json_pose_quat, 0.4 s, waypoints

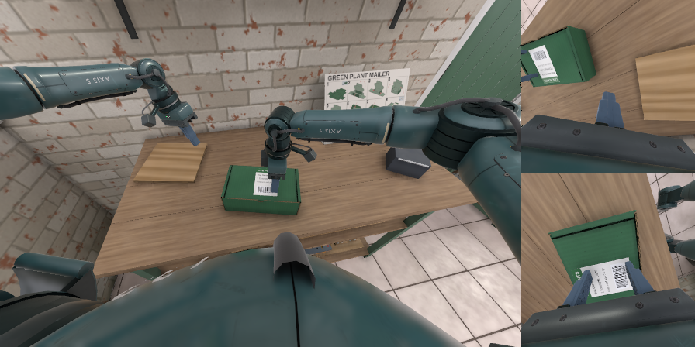R 467 13 107, 3 0 -100, -100 -6 -3, 60. L 537 286 181, 2 -30 -95, 37 89 -27, 0. Base. Head 8 48. Camera 108 11 533, 66 9 -74, 13 -99 0
{"right": {"position": [0.467, 0.013, 0.107], "rotation": [0.009, -0.727, 0.687, -0.010], "gripper": 0.060}, "left": {"position": [0.537, 0.286, 0.181], "rotation": [0.038, 0.185, 0.971, -0.145], "gripper": 0.000}, "base": [0.000, 0.000, 0.000], "head": [0.135, 0.835]}

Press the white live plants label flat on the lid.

{"right": {"position": [0.456, -0.059, 0.148], "rotation": [0.031, -0.727, 0.686, -0.028], "gripper": 0.048}, "left": {"position": [0.536, 0.286, 0.182]}}
